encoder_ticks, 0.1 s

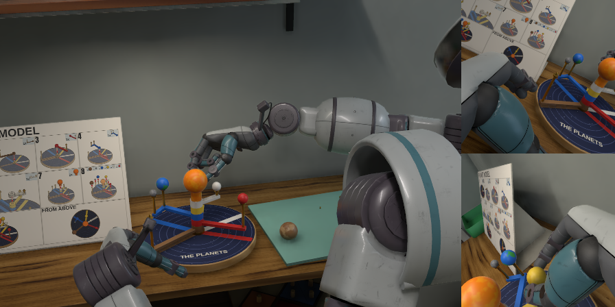R joints 109 7 -81 78 101 -35 38, 703 395 138, -53 64 -56, 78 63 -1, 12, tips 23 35 153, 23 80 154, 9 55 83. L joints 5 24 65 132 82 -74 33, 418 533 103, 48 -63 -61, -82 -57 -5, 119, tips 21 14 152, 30 -130 154, 6 -130 155. Torso joints 336. Base. Camera -573 572 757, 90 -18 -40, -20 -98 -2
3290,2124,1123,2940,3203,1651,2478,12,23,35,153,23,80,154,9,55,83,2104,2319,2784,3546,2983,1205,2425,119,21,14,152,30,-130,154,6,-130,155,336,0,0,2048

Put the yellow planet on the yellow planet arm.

3290,2124,1123,2940,3203,1650,2478,0,23,39,152,23,76,154,9,55,83,2104,2319,2784,3546,2983,1205,2425,119,21,13,152,30,-130,154,6,-130,154,336,0,0,2048
